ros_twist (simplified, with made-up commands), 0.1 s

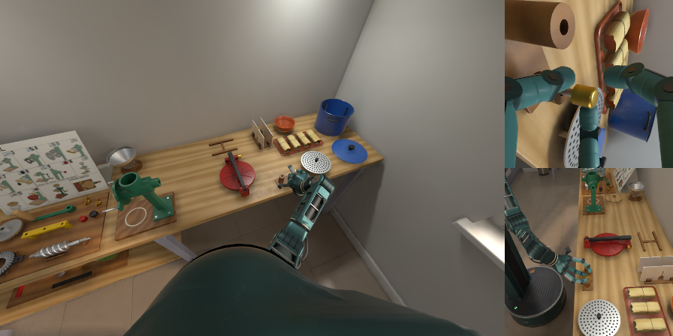R 557 -327 72, 89 -11 -43, 31 -54 78, 32, tips 0 -23 152, 21 12 152, -23 13 152. Base. Camera 104 -17 750, 60 -13 -79, -22 -98 0

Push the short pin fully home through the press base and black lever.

twist: {linear: {x: 0.000, y: 0.000, z: 0.000}, angular: {x: 0.00, y: 0.00, z: 0.00}}
gripper: {position: 0.026}
thumb: {thumb_x: 0.000, thumb_y: 0.013, thumb_z: 0.000}
index: {index_x: -0.011, index_y: -0.006, index_z: 0.000}
middle: {middle_x: -0.007, middle_y: 0.012, middle_z: 0.001}
cmd_vel: {linear: {x: 0.000, y: 0.000}, angular: {z: 0.00}}
